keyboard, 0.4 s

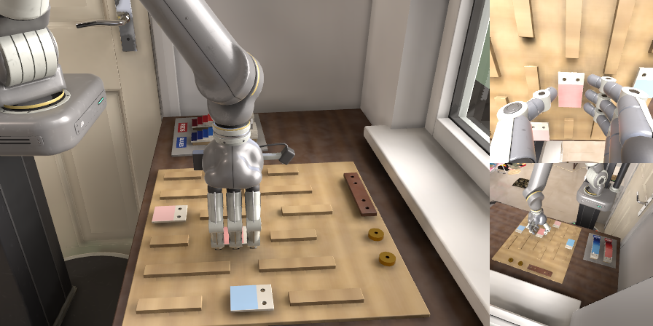R -29 505 649, 0 100 -1, 4 -1 -100, 52, tips 0 -38 176, 30 36 178, 0 36 178, -30 36 178. Camera 548, -1 50 87, 100 2 0

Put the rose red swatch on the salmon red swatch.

> f12
